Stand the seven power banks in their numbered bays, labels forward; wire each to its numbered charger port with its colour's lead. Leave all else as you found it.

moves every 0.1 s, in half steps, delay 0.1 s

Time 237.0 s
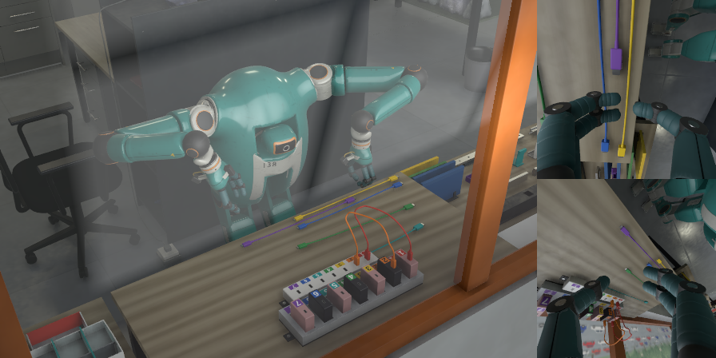C534 R472764611539591516512478597045t500468645i512531647m488531647e382728631 L569803686500600500446500584014t500516629i512485631m488486631e619734739

L502542501
L502542501500502500500
L500538500500502500500e498514495
L500528500
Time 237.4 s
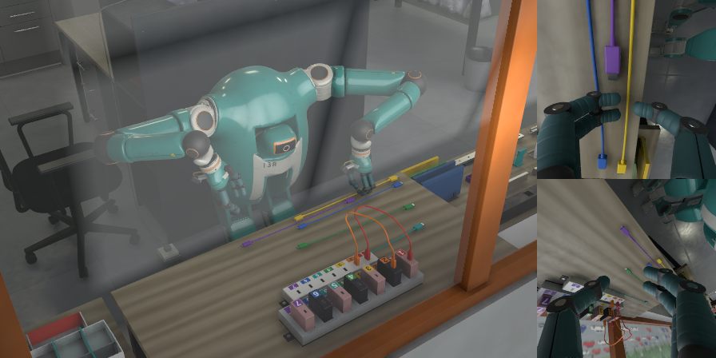C534 R472764611539591516512478597045t500468645i512531647m488531647e382728631 L569812686500600500448500585014t500516629i512485631m488486631e619739738

L500518500
L500512500
Lt500496501i500504501m500504501
L499510502t500495501m500504501
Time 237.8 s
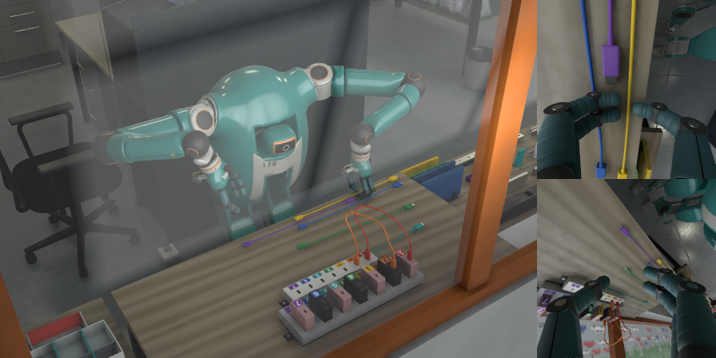C534 R472764611539591516512478597045t500468645i512531647m488531647e382728631 L569814686500600500448500585013t500516628i512486630m488486630e619739738

Li500504501m500504501
Lt500497501i500504501m500504501
Lt500498501i500504501m500504501
Lt500498501i500504501m500504501
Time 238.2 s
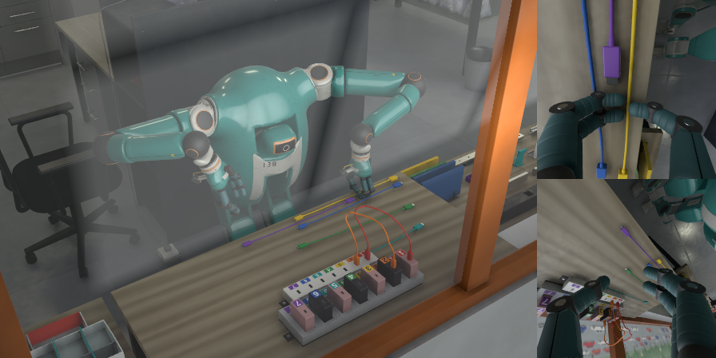C534 R472764611539591516512478597045t500468645i512531647m488531647e382728630 L569814685500600500448501585002t500511628i512491630m488491630e619739738

Lt500497501i500504501m500504501
L501510503t500497501i500504501m500504501
Lt500497501i500504501m500504501
Lt500497501i500504501m500504501
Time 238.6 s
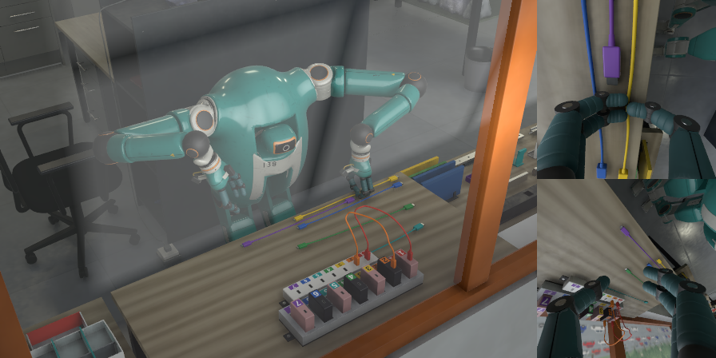C534 R472764611539591516512478597045t500468645i512531647m488531647e382728630 L569814685500600500448501585000t500509629i512494630m488495630e619739738

Lt500501501i500504501m500505501
Li500505500m500505500
Lt500499499i500501499m500501499
Lt500496498i500502498m500502498
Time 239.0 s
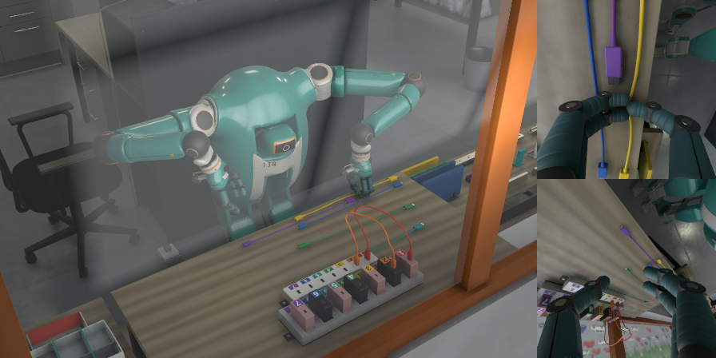C534 R472764611539591516512478597045t500468645i512531647m488531647e382728630 L569814685500600499448501585000t500510629i512497630m488497630e619739738

Li500501499
hold
hold
R500500500
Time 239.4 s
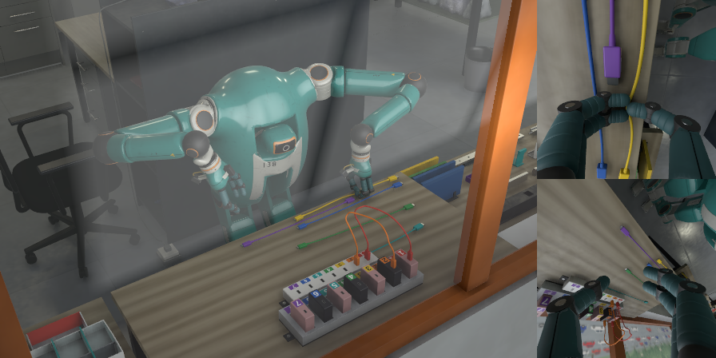C534 R472764611539591516512478597045t500468645i512531647m488531647e382728630 L569814685500600500448501585000t500509628i512496629m488496630e619739738

R499500502 L500506504t500494497i500504498m500505498
L500502504t500490495i500507496m500508496
L500496504t500488493i500509495m500510495
L499488502
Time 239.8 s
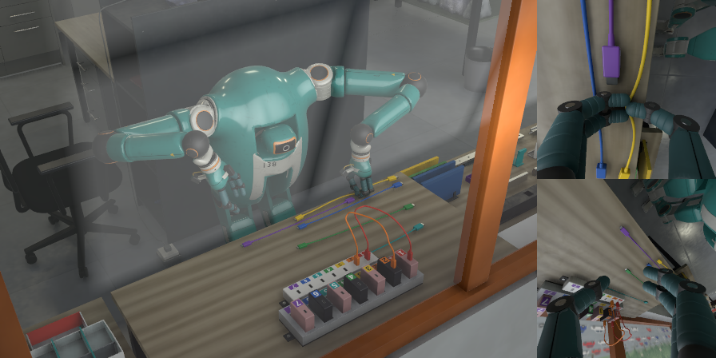C534 R472764611539591516512478597045t500468645i512531647m488531647e382727631 L569814686500600500448500585000t500507629i512496630m488497630e619739738

L500478500
L500464500t500489492i500510494
L500452500
L500442500m500509494
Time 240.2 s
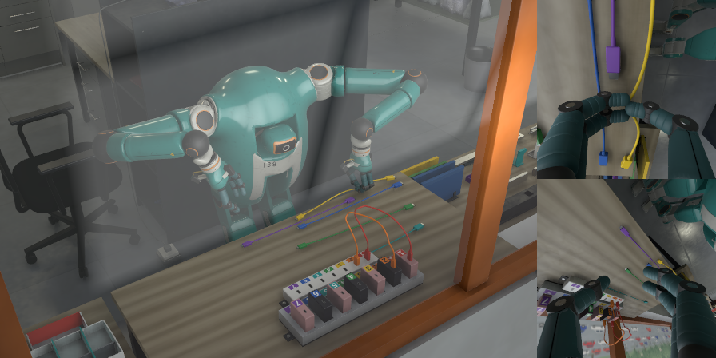C534 R472764611539591516512478597045t500468645i512531647m488531647e382727631 L569807686500600500448500585000t500507629i512496630m488497630e619737739

L499434502501498503500
L499428502
L500426500501496503500
R502502501 L500424500502492505500
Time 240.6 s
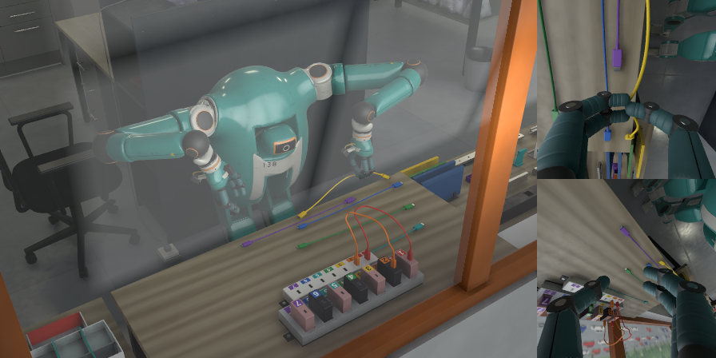C534 R472764611539591516512478597045t500468645i512531647m488531647e382727631 L569792686499600500447500585000t500507629i512496630m488497630e619729741

R503502504 L500424500501490507500e495458515
R509504509 L502426501501490507500
R515506514 L500430500500488509500
R518508518 L500438500502486510500
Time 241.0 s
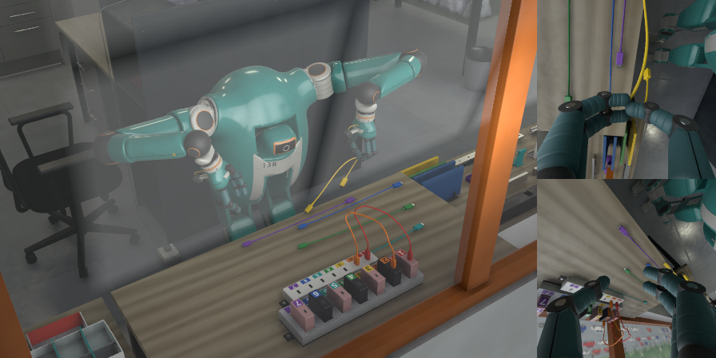C534 R473764613539591516512478597045t500468645i512531647m488531647e382728630 L569776686494600500440496580000t500507629i512496630m488497630e618720744

R518510518 L501444498503484513500
R518510518 L494448495502482514500
R518508518 L487452491502480514500
R518508518 L476452481502478514500
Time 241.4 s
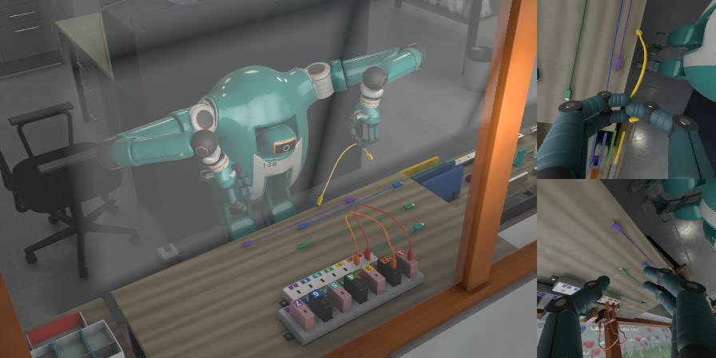C534 R477766617539591516512478597045t500468645i512531647m488531647e384731628 L568763685484599499431490572000t500507629i512496630m488497630e617716747

R518510518500502500500 L466454474501476516500
R513508513 L455456466502472519500e494484472
R509504509 L442456459503470521500e490482461
R504502504 L430458451502466523500e489486452
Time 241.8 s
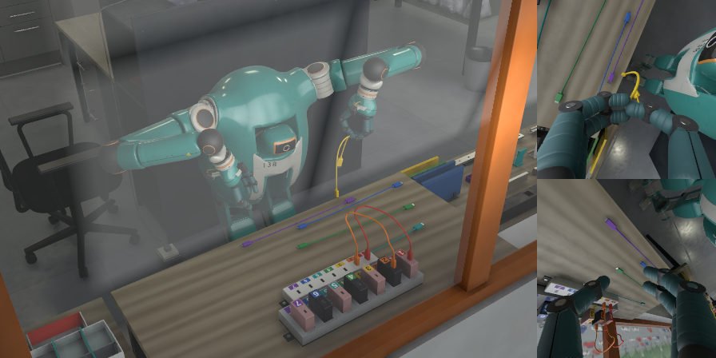C534 R481768620539591515513478597045t500468645i512531647m488531647e386733626 L557751677470595496419477554000t500507629i512496630m488497630e616712740

L421462444501464525500e487490446
L411464437502462528500e482486442
L404462433501460530500t500488492
L402464432502460528500
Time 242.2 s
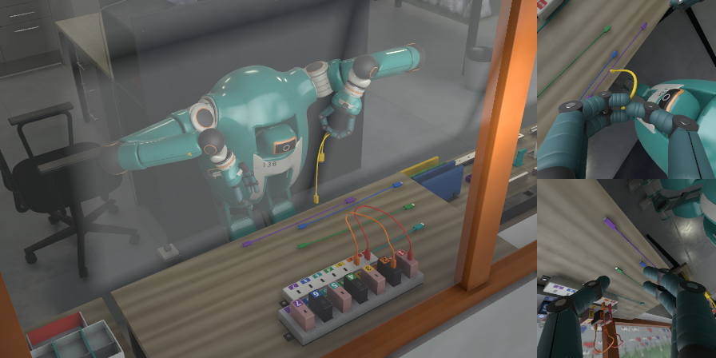C534 R481768621539591516513478597045t500468645i512531647m488531647e387733625 L538743663454588486413459529000t500507629i512496630m488497630e612709727

L404462433502460528500
L411468437500462527500
L421470444499466524500
L431474454501470521500e470474467
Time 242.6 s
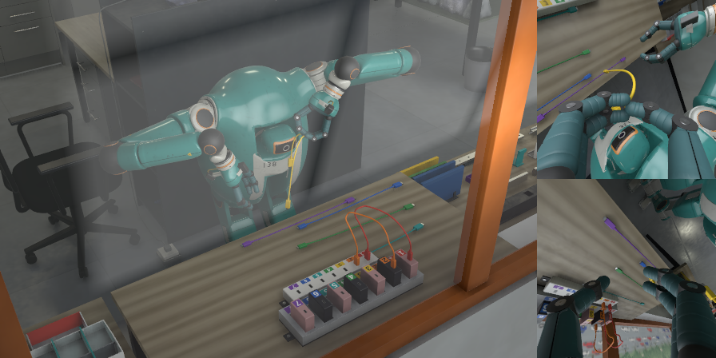C534 R481768620539591516513478597045t500468645i512531647m488531647e387733625 L520736651445579474417444507000t500507629i512496630m488497630e606706716

L442480459500474518500
L455482468500480513500
L465486476499486511500
L477492484499490506500
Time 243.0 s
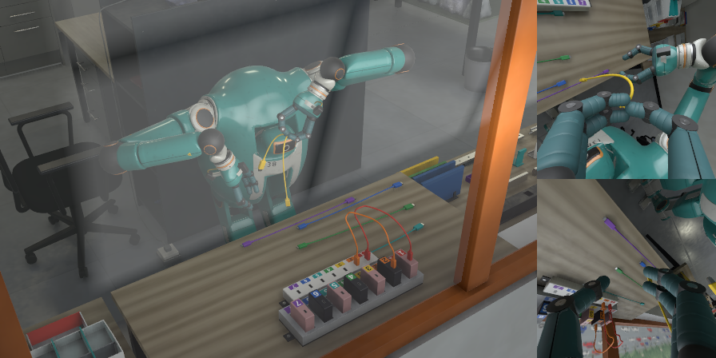C534 R481768621539591516513478597045t500468645i512531647m488531647e387733625 L507731642441572464425434492000t500507629i512496630m488497630e599701709

L487496491500494504500
hold
L498500499
hold
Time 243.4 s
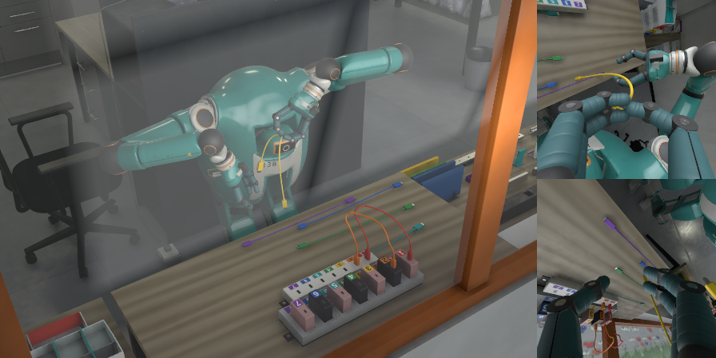C534 R481768621539591516513478597045t500468645i512531647m488531647e387733625 L505730640440571462427433490000t500507629i512496630m488497630e598700708

L500500500
hold
B503499500
B512494500
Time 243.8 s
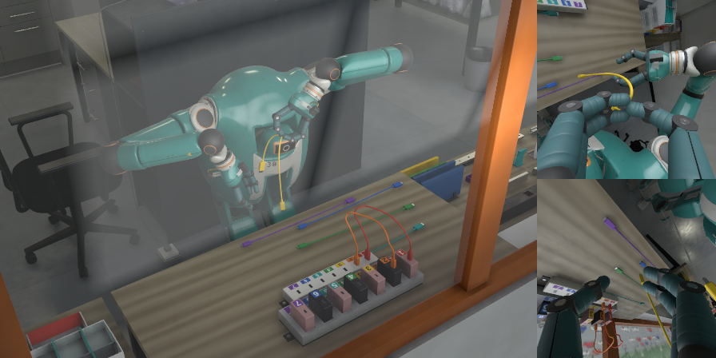C534 R481768621539591516513478597045t500468645i512531647m488531647e387733625 L505730640440571462427433490000t500507629i512496630m488497630e598700708

B525488500
B538481500
B546477499
B548476499
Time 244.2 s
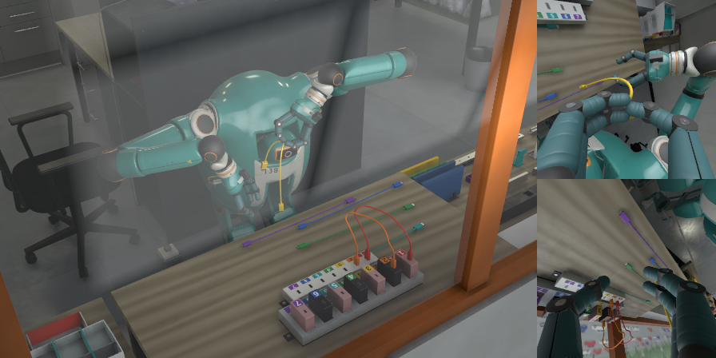C534 R482768607539591515513478597045t500468645i512531647m488531647e388733615 L506730627440571462427433490000t500507629i512496630m488497630e599700697

B543479500
B533484500
B519490500
hold
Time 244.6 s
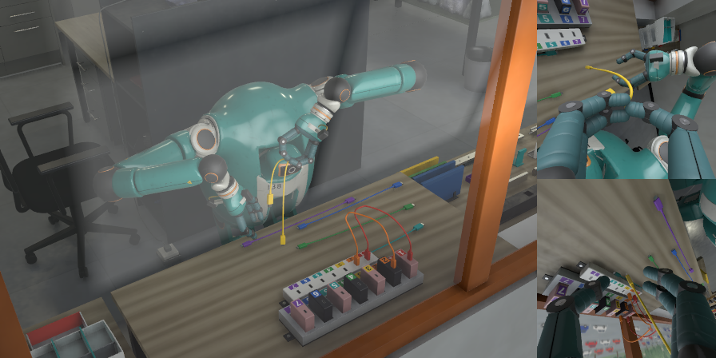C534 R484768586539591516513477597045t500468645i512531647m488531647e390733594 L509730606440571463427433490000t500507629i512496630m488497630e601700675

hold
hold
hold
hold
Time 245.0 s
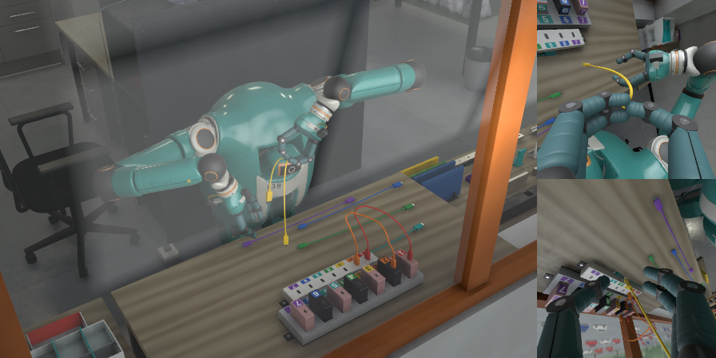C534 R484768588539591515513478597045t500468645i512531647m488531647e390733592 L508730608440571462427433490000t500507629i512496630m488497630e601700674

hold
hold
hold
hold
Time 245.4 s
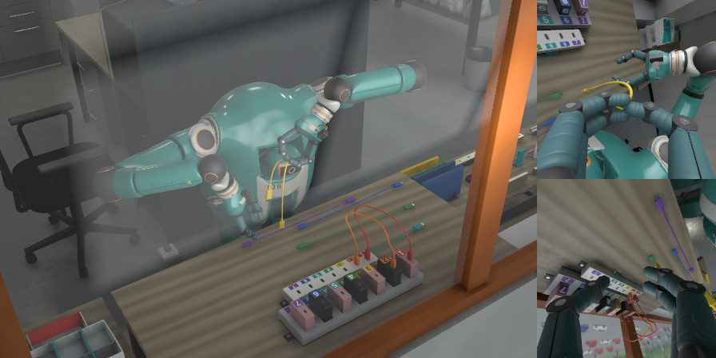C534 R484768587539591516513478597045t500468645i512531647m488531647e390733592 L508730607440571462427433490000t500507629i512496630m488497630e601700674

hold
hold
hold
R504500500 L504500500
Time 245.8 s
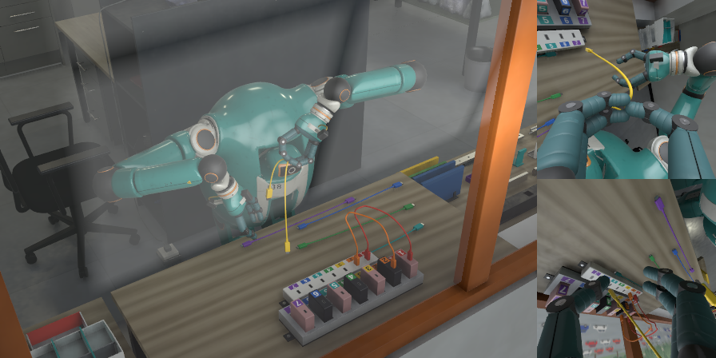C534 R484768587539591516513478597045t500468645i512531647m488531647e390733592 L508730607440571462427433490000t500507629i512496630m488497630e601700674

R513500497 L512500499
R522500496 L522500496
R530500495 L530500493
R535500493 L535500493
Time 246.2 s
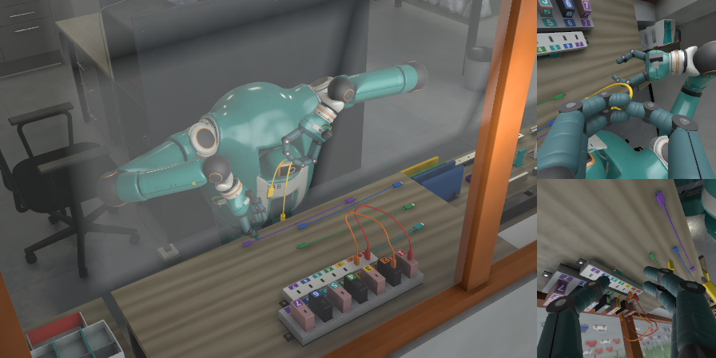C534 R488768586539591516513478597045t500468645i512531647m488531647e393735590 L512730606440571462427433490000t500507629i512496630m488497630e603701675

R538500492 L535500493
R537500494 L535500493
R535498493 L535500493
R534498495 L535500493
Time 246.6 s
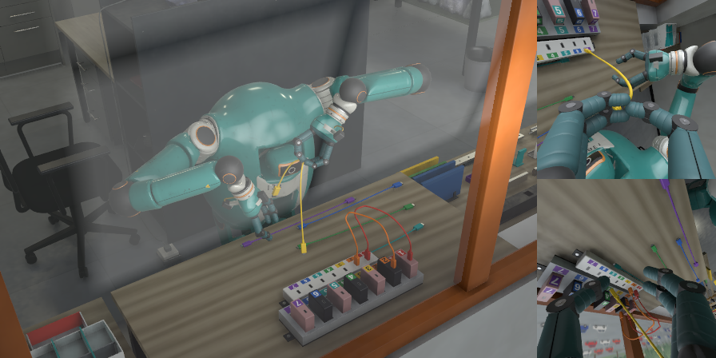C534 R496768585539591516513478597045t500468645i512531647m488531647e404741583 L521730604440571462427433490000t500507629i512496630m488497630e607705678

R532500494 L532500494
R525500495 L524500497500498500500
R514500498 L515500496
hold
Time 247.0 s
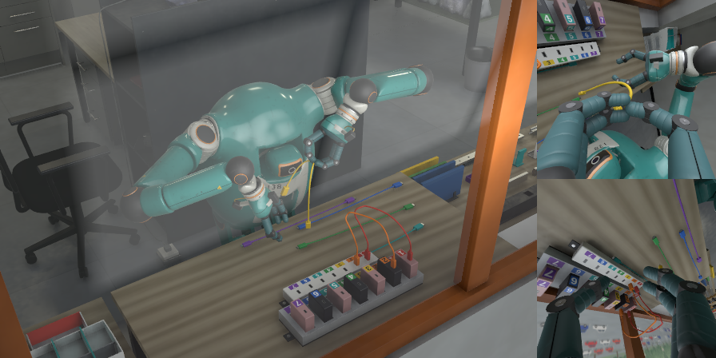C534 R502768584539591516513478597045t500468645i512531647m488531647e409742580 L526730604441571462427433489000t500507629i512496630m488497630e608706680

R501502498
L500500500
R500500500
hold
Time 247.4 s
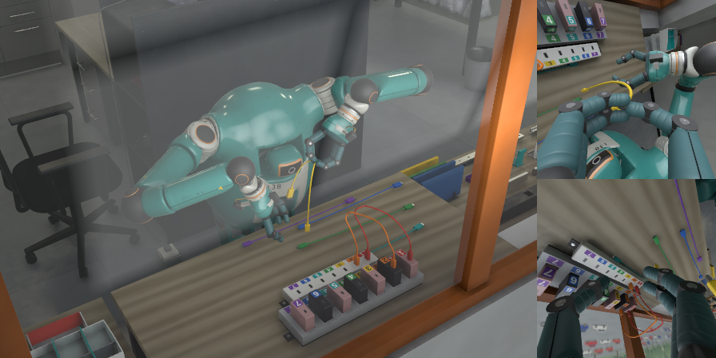C534 R502768584539591515513478597045t500468645i512531647m488531647e410742580 L526730603441571462427433489000t500507629i512496630m488497630e608707680

hold
hold
hold
hold
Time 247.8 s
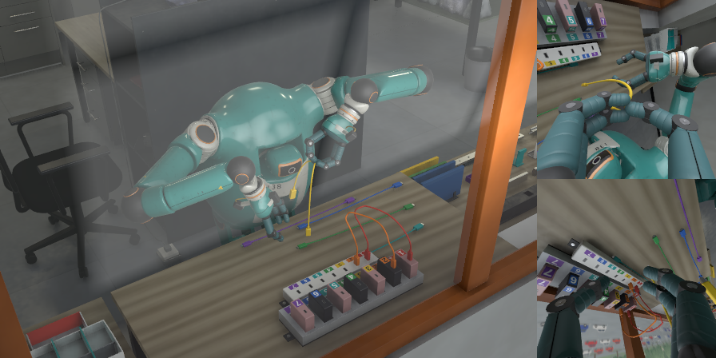C534 R502768584539591515513478597045t500468645i512531647m488531647e410742580 L526730603441571462427433489000t500507629i512496630m488497630e608707680

hold
hold
hold
hold
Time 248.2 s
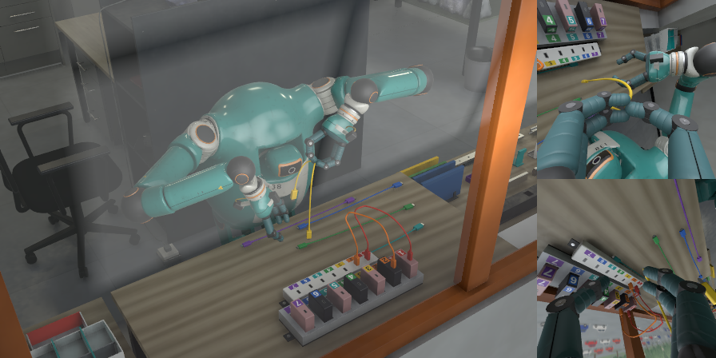C534 R502768584539591515513478597045t500468645i512531647m488531647e410742580 L526730603441571462427433489000t500507629i512496630m488497630e608707680

hold
hold
hold
hold
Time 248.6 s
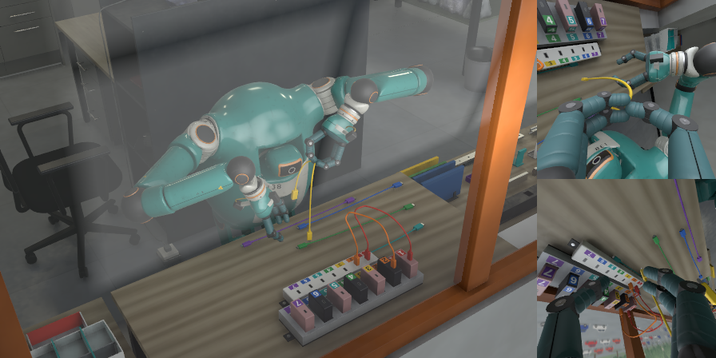C534 R502768584539591515513478597045t500468645i512531647m488531647e410742580 L526730603441571462427433489000t500507629i512496630m488497630e608707680

hold
hold
R506504505501502498500
R512510513504506497500
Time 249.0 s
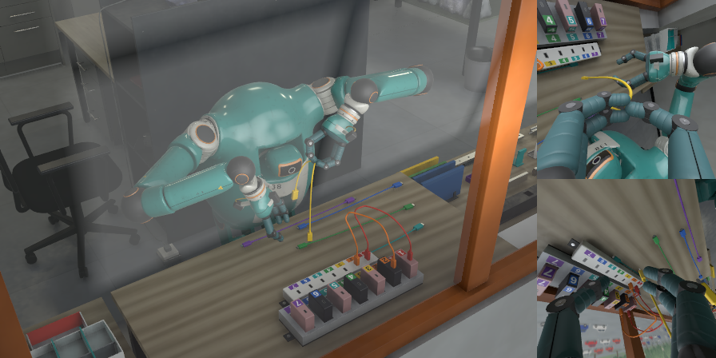C534 R502768584539591515513478597045t500468645i512531647m488531647e410742580 L526730603441571462427433489000t500507629i512496630m488497630e608707680

R520518526506514496500
R533526537510520494500
R542532541510520494500
R545534540508520493500
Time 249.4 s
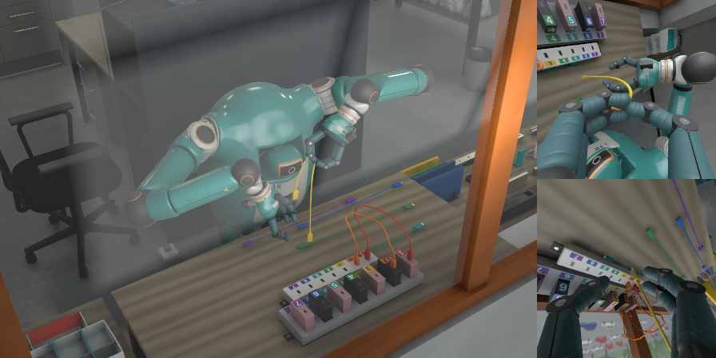C534 R509774591545588515524471593046t500468645i512531647m488531647e413747579 L526730603441571462427433489000t500507629i512496630m488497630e608707680

R546532532507516495500
R546530521504510496500
R541526512
R535522506
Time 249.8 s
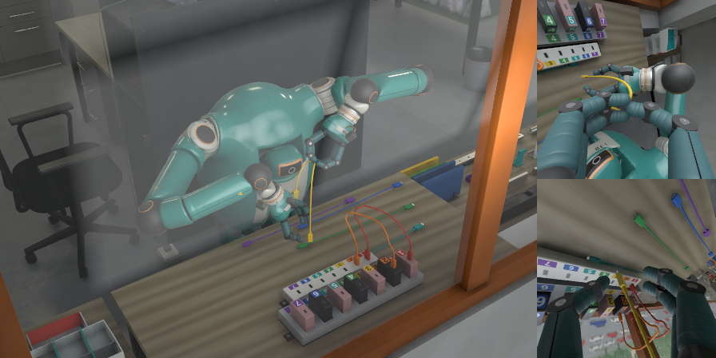C534 R518780596549586514531467589046t500468645i512531647m488531647e418752577 L526730603441571462427433489000t500507629i512496630m488497630e608707680

R524514501500500500500
R513508500
R506504501
hold
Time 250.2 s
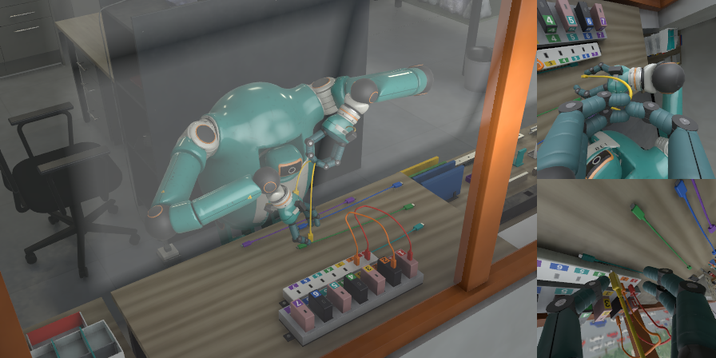C534 R523782597549586514531467589046t500468645i512531647m488531647e424755576 L526730603441571462427433489000t500507629i512496630m488497630e608707680

hold
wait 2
R500500496t500508500i500491500m500491500
R502500492497498501500t500512500i500488500m500488500
R504498488496498500500t500511500i500488500m500489500
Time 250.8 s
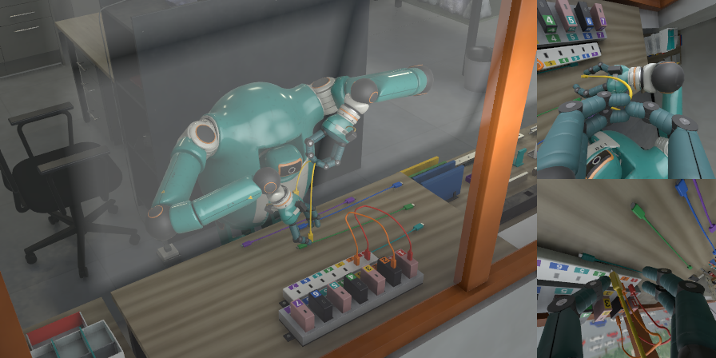C534 R523783596549586514531468589038t500472645i512527647m488527647e424755576 L526730603441571462427433489000t500507629i512496630m488497630e608707680

R505498487494498499500t500510497i500492498m500492498
R502498487t500502500i500497500m500497500
R500500491496500500500t500510497i500492498m500492498
R500500496t500519492i500485494m500485494
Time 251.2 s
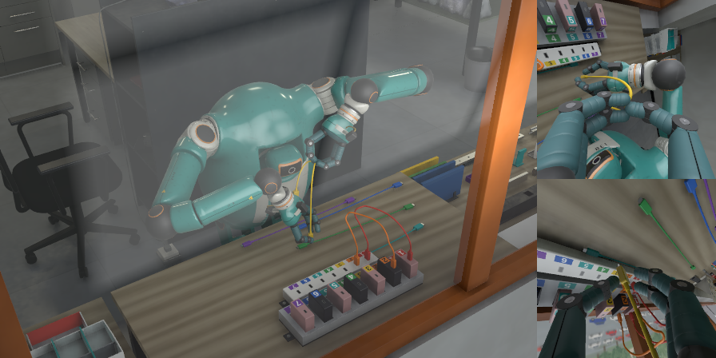C534 R524782594549587512530471591019t500482644i512518646m488518646e425754576 L526730603441571462427433489000t500507629i512496630m488497630e608707680

Rt500502500i500498500m500498500
Rt500492503i500506502m500506502
Rt500490505i500506503m500503504
hold
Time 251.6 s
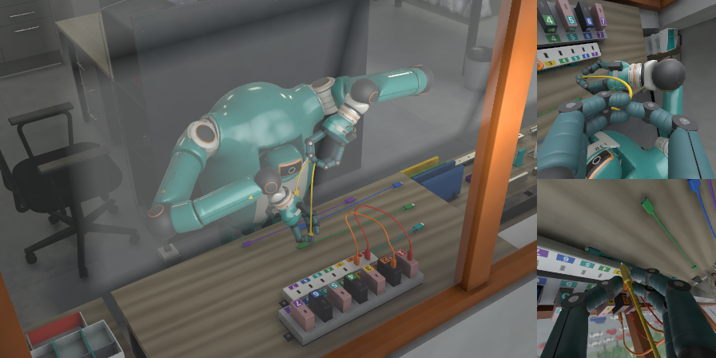C534 R524782593549587511530472591015t500484645i512516646m488515646e425754576 L526730603441571462427433489000t500507629i512496630m488497630e608707680

Rt500498501
Rm500495500
Rm500494500
hold
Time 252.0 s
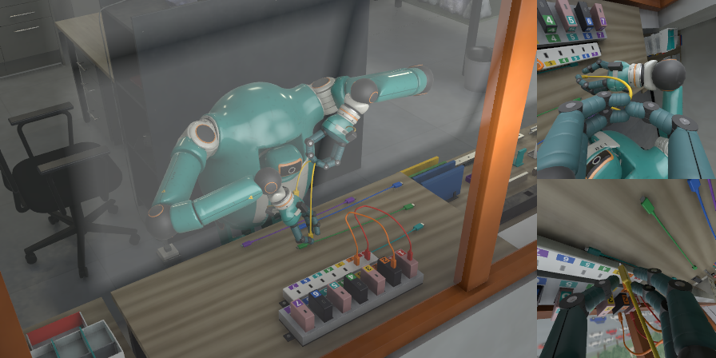C534 R524782593549587511530472591015t500482646i512517647m488511647e425754576 L526730603441571462427433489000t500507629i512496630m488497630e608707680

Rm500494500
Rt500516494i500487496m500489495
Rt500504500i500496500m500497500
Rt500503500i500496500
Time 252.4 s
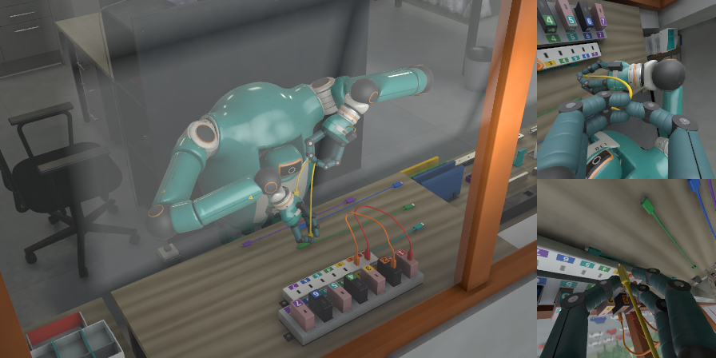C534 R524782593549587511530472591000t500490643i512511645m488501645e425754576 L526730603441571462427433489000t500507629i512496630m488497630e608707680

Rt500501500i500498500m500499500
Rt500519490i500484493m500485492
Rt500532479i500474485m500474483
Rt500533477i500471483m500473482
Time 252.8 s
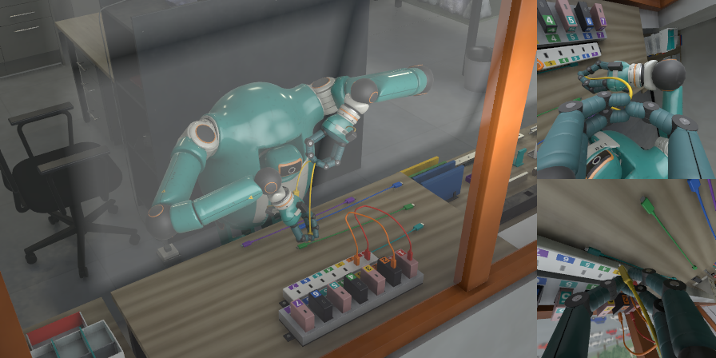C534 R524782593549587511530472591000t500492643i512510645m488498644e425754576 L526730603441571462427433489000t500507629i512496630m488497630e608707680

hold
Rm500478485
hold
hold
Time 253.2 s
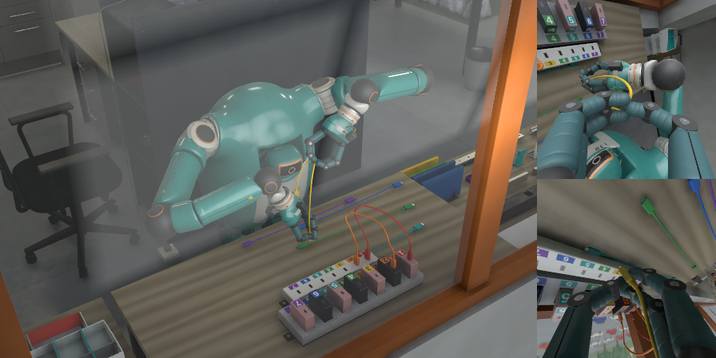C534 R524782593549587511530472591000t500495641i512510646m488492641e425754576 L526730603441571462427433489000t500507629i512496630m488497630e608707680

R503500495500502500500 L504500497
R506498488503508499500 L509500491500498500500
R511498479505516498500 L517502484500494500500
R515496470505524498500 L527504478500492500500
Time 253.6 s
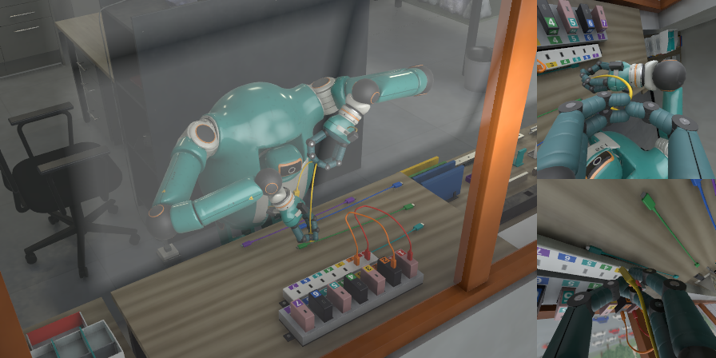C534 R525782591550586509536470588000t500495641i512510646m488492641e425754576 L528730602441571461427433488000t500507629i512496630m488497630e609707680

R522496457507532499500 L539504468500488500500
R527496446508538497500 L544506462500486500500
R531494439511544496500 L551506456500484500500
R531492435511548496500 L556506452500482500500e500500500
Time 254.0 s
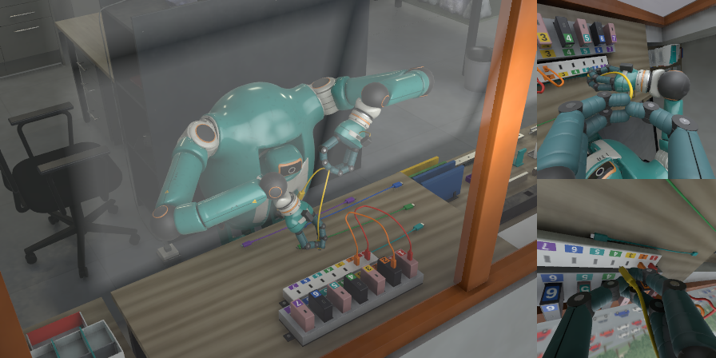C534 R530781581552585502555465576000t500495641i512510646m488492641e428754576 L537732595445571456428433482000t500507629i512496630m488497630e609708680

R532492433511550496500 L557506450500482500500e498498499
R533494434511550496500 L556506452500482500500
R535494439511546496500 L554508455500482500500
R537498445510544498500 L559512458498484499500
